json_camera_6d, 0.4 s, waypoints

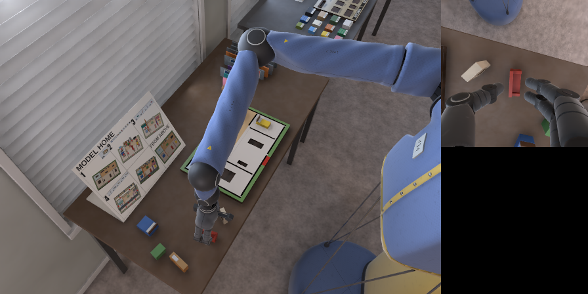R -43 295 1276, -1 60 80, -34 75 -56, 41, tips 0 -32 176, 15 31 178, -15 31 178. Base. Camera 1285, 1 -57 -82
{"arm": {"position": [-0.043, 0.295, 1.276], "rotation": [0.939, 0.283, -0.197, -0.344, 0.751, -0.564], "gripper": 0.041, "thumb": [0.000, -0.032, 0.176], "index": [0.015, 0.031, 0.178], "middle": [-0.015, 0.031, 0.178]}, "base": [0.000, 0.000, 0.000]}

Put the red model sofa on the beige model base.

{"arm": {"position": [-0.045, 0.318, 1.306], "rotation": [0.936, 0.294, -0.196, -0.352, 0.746, -0.565], "gripper": 0.041, "thumb": [0.000, -0.032, 0.176], "index": [0.015, 0.031, 0.178], "middle": [-0.015, 0.031, 0.178]}, "base": [0.000, 0.000, 0.000]}
